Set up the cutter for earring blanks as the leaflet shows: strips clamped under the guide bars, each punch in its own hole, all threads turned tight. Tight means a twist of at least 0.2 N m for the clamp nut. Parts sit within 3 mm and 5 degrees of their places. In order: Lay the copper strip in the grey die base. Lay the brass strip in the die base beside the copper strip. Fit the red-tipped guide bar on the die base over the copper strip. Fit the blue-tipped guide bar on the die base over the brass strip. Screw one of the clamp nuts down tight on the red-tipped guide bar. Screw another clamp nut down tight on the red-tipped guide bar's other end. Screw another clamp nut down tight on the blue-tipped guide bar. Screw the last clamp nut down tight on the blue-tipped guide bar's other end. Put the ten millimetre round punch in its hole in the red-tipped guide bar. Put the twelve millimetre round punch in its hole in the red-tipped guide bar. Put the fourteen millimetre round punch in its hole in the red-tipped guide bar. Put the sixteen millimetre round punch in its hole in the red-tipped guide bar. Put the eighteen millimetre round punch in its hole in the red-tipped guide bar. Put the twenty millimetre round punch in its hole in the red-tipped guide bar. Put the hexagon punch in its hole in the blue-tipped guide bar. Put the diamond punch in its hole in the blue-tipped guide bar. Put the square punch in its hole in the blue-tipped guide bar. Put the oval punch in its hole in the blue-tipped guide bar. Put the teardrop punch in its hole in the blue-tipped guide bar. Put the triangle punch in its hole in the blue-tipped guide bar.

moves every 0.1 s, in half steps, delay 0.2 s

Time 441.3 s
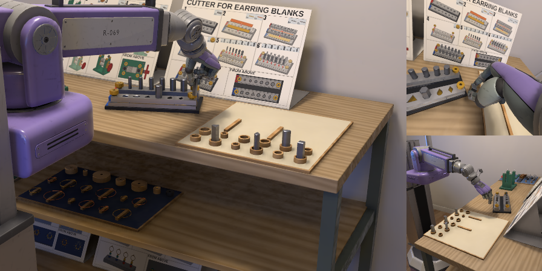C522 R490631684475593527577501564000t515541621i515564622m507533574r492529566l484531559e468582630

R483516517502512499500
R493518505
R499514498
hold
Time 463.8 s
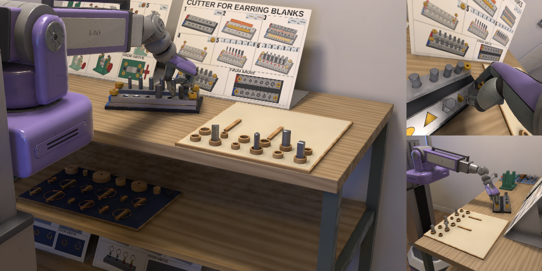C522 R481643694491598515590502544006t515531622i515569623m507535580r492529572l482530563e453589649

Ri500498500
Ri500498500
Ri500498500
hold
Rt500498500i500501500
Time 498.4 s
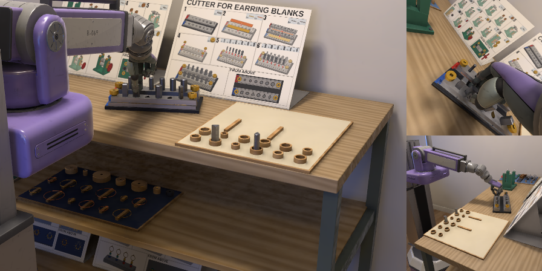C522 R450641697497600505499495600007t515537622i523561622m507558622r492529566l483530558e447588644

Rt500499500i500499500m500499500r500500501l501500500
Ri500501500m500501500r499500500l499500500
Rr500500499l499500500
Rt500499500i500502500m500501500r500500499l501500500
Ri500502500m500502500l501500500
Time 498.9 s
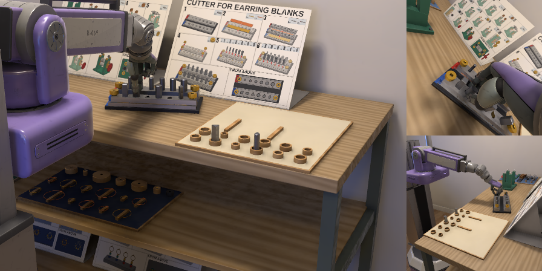C522 R450641697497600505499495600009t515535622i523561622m507559623r492529566l483530558e447588644

Rt500497500i500503500m500503500
Ri500501500
Ri500499500
Rt500498500m500501500r500500502l500500502
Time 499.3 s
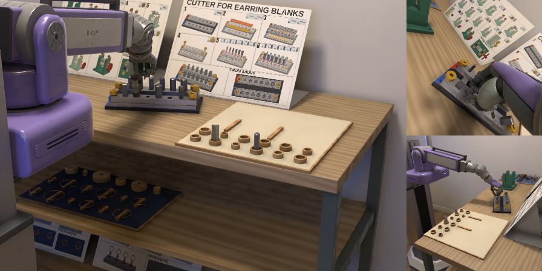C522 R450641697497600505499495600014t515534622i523564622m507561623r492529566l482530558e447588644

Rt500498500i500500501m500503500r500500505
Rr500500506l500501508
Ri500501500r499502507
Rt500499500i500501500r499502507l500502507
Rr500501503l500501502
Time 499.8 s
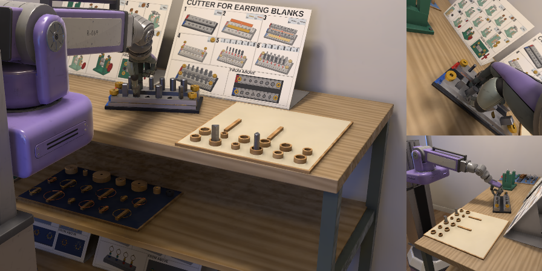C522 R450641697497600505499495600018t515531622i523564623m507564623r492529570l482530561e447588644

Rt500498500i501503500m499502500r500501503l500501502
R502496499t500497500l500501504
R502490499i500502500
R501482497m500501500l500500502
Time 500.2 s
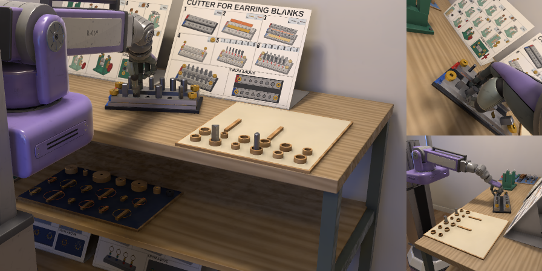C522 R450641697497600505499495600020t515530622i523565623m507565623r491530576l482532567e447588644

R501472497l500500501
R505458496
R515448494
R539458483500502500500
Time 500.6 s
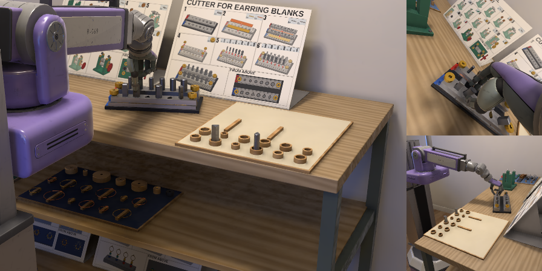C522 R450638697497600505499495600024t515528622i523567623m506567623r491531578l482532570e447585644

R565476473
R597492461500504500500
R620498450497506499500
R631500440497506499500
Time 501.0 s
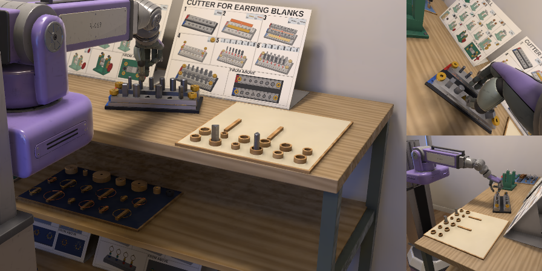C522 R457630694497600505500495600024t515528622i523567623m506567623r491531578l482532570e452579641

R633502433497506499500
R625506425497508497500
R620508416497508497500
R610508407497506497500
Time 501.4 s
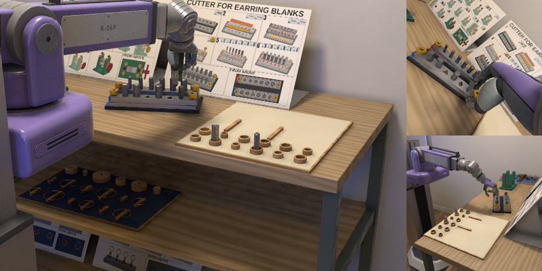C522 R482630683497600505503495600024t515528622i523567623m506567623r491531578l482532570e472579633

R602508402497506497500
R593508390497508497500
R584508383497508499500
R574508374496506500500
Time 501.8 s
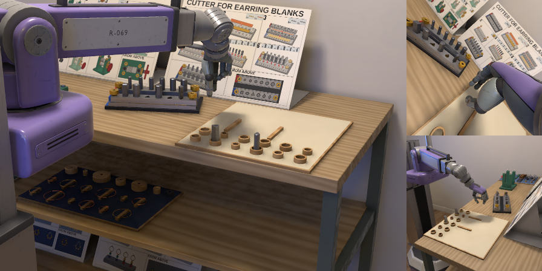C522 R505632665499600503508497600024t515528622i523567623m506567623r491531578l482532570e489580619

R568508368495506498500
R559508367495506498500
R552510367497506499500
R540510386497506499500
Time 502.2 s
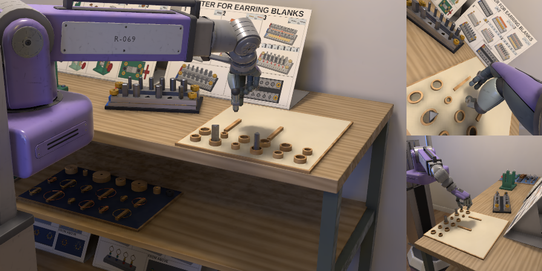C522 R521634641499600502513498599024t515528622i523567623m506567623r491531578l482532570e499581599

R529508412
R518504446496502500500
R509502473
R503500490
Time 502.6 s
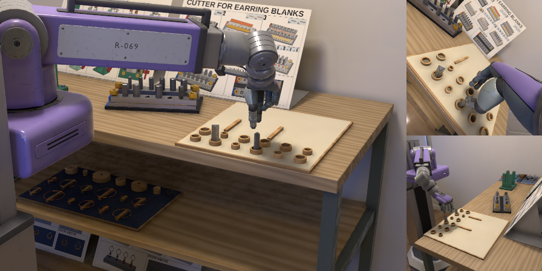C522 R529636618500600502516498599024t515528622i523567623m506567623r491531578l482532570e505583581

hold
hold
hold
hold
hold
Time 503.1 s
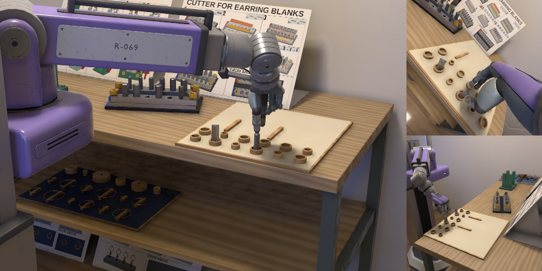C522 R531636614500600500517500599024t515528622i523567623m506567623r491531578l482532570e506582579

R498500501
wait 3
R498506501500504500500
R498514501500506500500
R498522501
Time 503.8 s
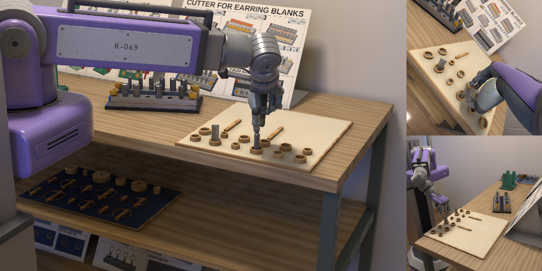C522 R530636614500600500517500599024t515528622i523567623m506567623r491531578l482532570e506582579

R501528502500504500500
R500530500
R500524500
R500516500
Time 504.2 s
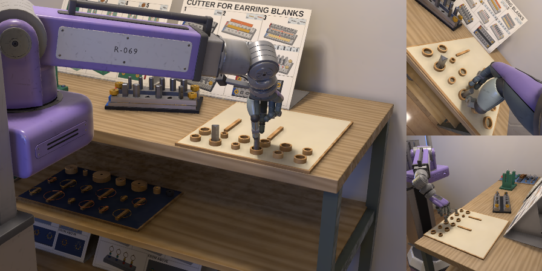C522 R530641615500600500520500598024t515528622i523567623m506567623r491531578l482532570e505586579

R500510500
R500506500
hold
hold
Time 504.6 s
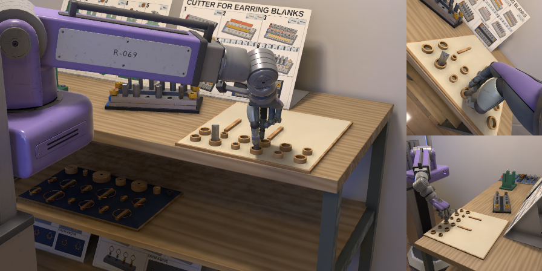C522 R530645615500600500520500598024t515528622i523567623m506567623r491531578l482532570e505589579

hold
Rt500503500i500497500m500497500
Rt500504500i500495500m500495500
Rt500504500i500495500
Rt500504500i500495499m500495500
Rt500503500i500496499m500495500
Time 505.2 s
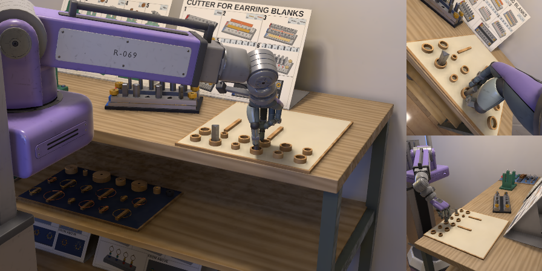C522 R530645615500600500520500598020t515530622i523564623m506565623r491531578l482532570e505590579

Rt500503500m500495500
Rt500504500m500495500
Rt500499500m501500500
Rt499500500i500504501m500499500
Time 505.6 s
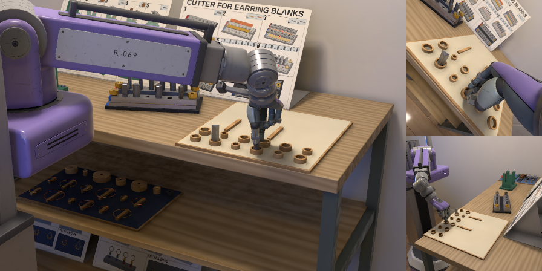C522 R530645615500600500520500598010t515533622i524559622m506559623r491531578l482532570e505590579

Rt500505498i500502500m500497498r500500498l501500500
Rt501508498i499500500m499495498r500499496l501499496
Rt501506498
Rt500503499i500499500m500497499r500499496l501499496
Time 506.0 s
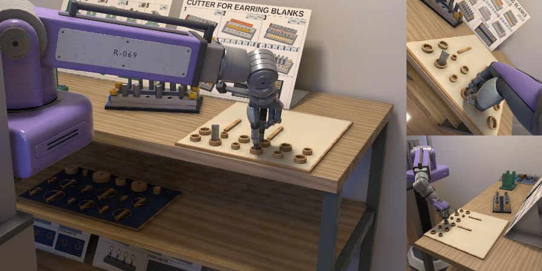C522 R530645615500600500520500598011t515534622i524562623m506558623r491531578l482532570e505589579

Rr500499496l501500496
R499498498r500499496l501500497
R499496498t499503499r500499496
R500492500
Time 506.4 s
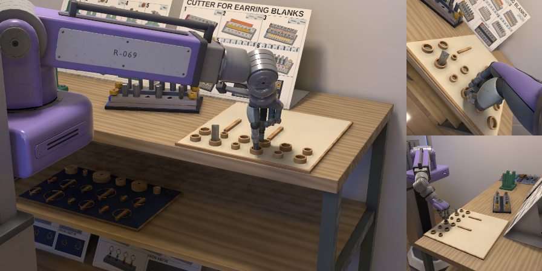C522 R530645615500600500520500598008t516536621i524562623m506557623r492530574l483531565e505590579

R498486501i500498499r500500497
R498480501
R500474500
R500468500
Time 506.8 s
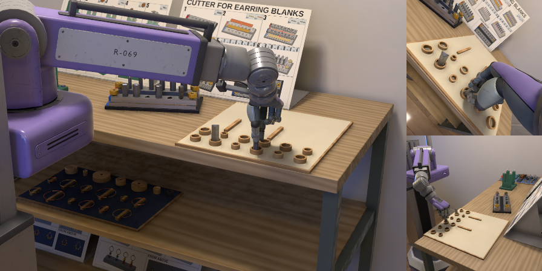C522 R530644615500600500520500598008t515536621i524562623m506556622r492529571l483531562e505588579

R499466498t500504499i499498500r500500497l501500500
R499470498t500505498m500497499l501500499
R500478500r500500496l501500498
R500484500
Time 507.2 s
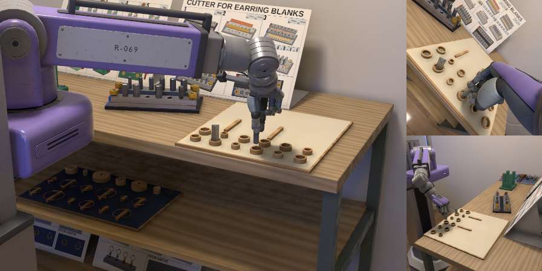C522 R530638615500600500521500598008t515536621i524561622m506556622r492529570l483531562e505584579

Ri500497500r500500496
hold
hold
R498488505
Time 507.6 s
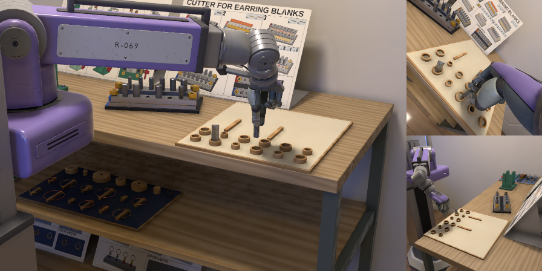C522 R530634615500600500520500598007t515536621i524562623m506556623r492529567l483531559e504581579

R492476514
R484464536500498500500
R474460561500496500500
R463472589t499506499i499497499
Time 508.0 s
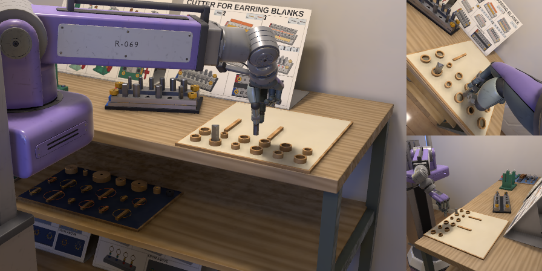C522 R530632616500600500521500598007t515536621i524561623m506556623r492529567l483531559e504579580

R454488609502496499500
R444498617503494501500
R438500620503494501500
R433498617503494501500
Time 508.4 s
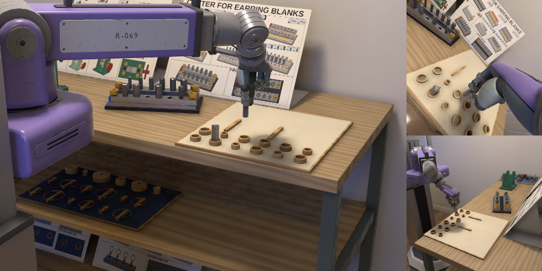C522 R523627632500600500518500598007t515536622i524561622m506556623r492529567l483531559e499575593

R428498615503494501500
R424498610503494501500
R418500606504494500500
R414500601
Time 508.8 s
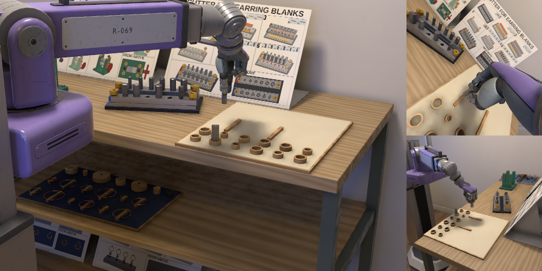C522 R510627656500600500514500599007t514536622i523561622m506556623r492529567l483531559e490575613

R410500596503496501500
R407498593503494501500
R407500587503494501500
R420502571503496501500
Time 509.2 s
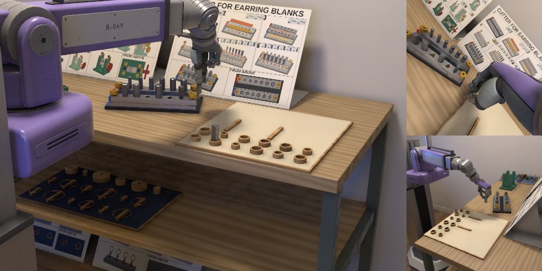C522 R493627677500600501511499599007t514536622i523561622m506556623r492529567l483531559e478575629

R435506554503496501500
R461522532
R480538516
R493538505
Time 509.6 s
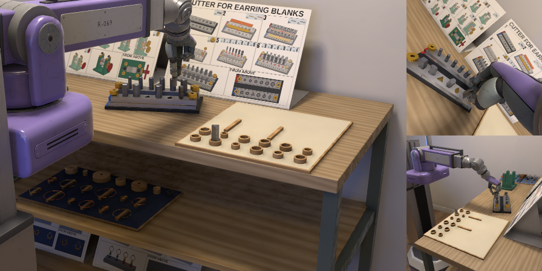C522 R477628692499600501507499600007t514536622i523561622m506556623r492529567l483531559e466576642

R497526499
R501512497
hold
hold
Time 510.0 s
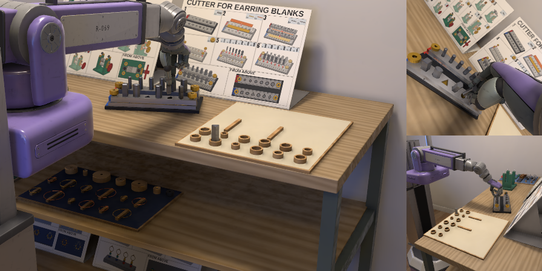C522 R474635695499600502507498600007t514536622i523561622m506556623r492529567l483531559e464582644

hold
hold
hold
R500496496t501506498
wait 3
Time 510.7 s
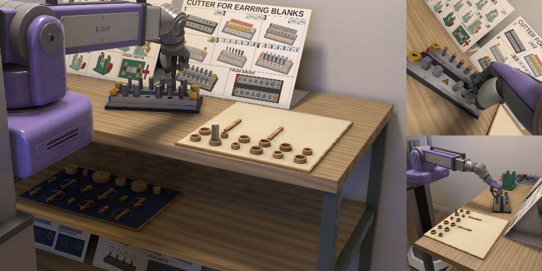C522 R474635694499600502507498600007t515536622i523561622m506556623r492529567l483531559e464582644

R502500499497500499500
R501500502495500498500
R501504504
R501506504497498499500
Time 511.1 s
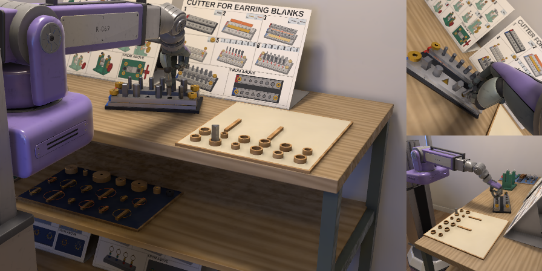C522 R474635694499600501507499600007t515536622i523561622m506556623r492529567l483531559e464582644

R502508499
R501506497
R501504497500492500500
R502502499500488500500
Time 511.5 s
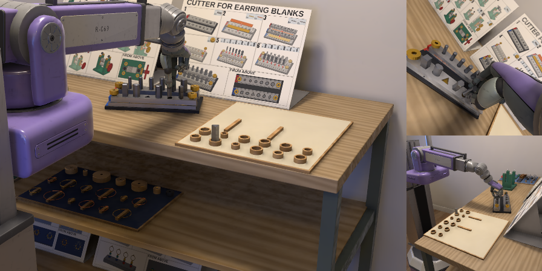C522 R474637695500600499506501600007t515536622i523561622m506556623r492529567l483531559e464583646

R502500499500504500500
R499500498500520500500
R499500498500510500500
R499500498500490500500
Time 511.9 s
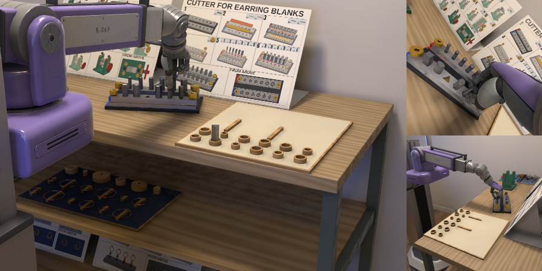C522 R475638695500600499503501600007t515536622i523561622m506556623r492529567l483531559e465584646

R501502497500490500500
R501502497500500500500
hold
hold
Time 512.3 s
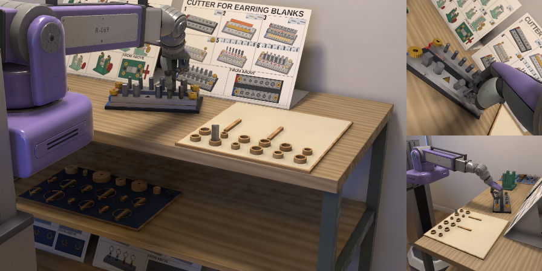C522 R474638695500600498504502600007t515536622i523561622m506556623r492529567l483531559e465584646

hold
R500502500
R502506499
R501508497
R501508497
